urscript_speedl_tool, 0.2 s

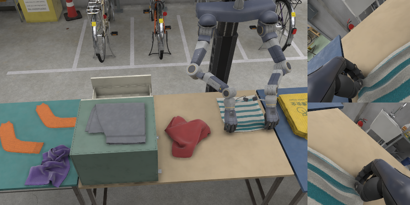R 461 1365 1111, 0 100 -1, 6 -1 -100, 0, tips 16 47 120, 19 62 125, 5 58 125, -12 55 122, -27 57 109. L 688 1365 1128, -1 100 -2, -6 2 100, 0, tips 15 -48 120, 23 -58 125, 5 -56 125, -12 -51 122, -28 -53 109. Base. Camera 2181, -2 71 70, 100 2 0

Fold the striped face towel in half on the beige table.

speedl(in_tool([0.000, 0.000, 0.000, 0.00, 0.00, 0.00]), a=5) # right
rq_move(255) # right
set_thumb([0.000, 0.000, 0.000]) # right
set_index([0.000, 0.000, 0.000]) # right
set_middle([0.000, 0.000, 0.000]) # right
set_ring([0.000, -0.007, 0.000]) # right
set_little([0.000, 0.000, 0.000]) # right
speedl(in_tool([0.000, 0.000, 0.000, 0.00, 0.00, 0.00]), a=5) # left
rq_move(255) # left
set_thumb([0.000, 0.000, 0.000]) # left
set_index([-0.001, 0.006, -0.008]) # left
set_middle([0.000, 0.000, 0.000]) # left
set_ring([0.000, 0.000, 0.000]) # left
set_little([0.000, 0.000, 0.000]) # left
set_base([0.000, 0.000, 0.00])
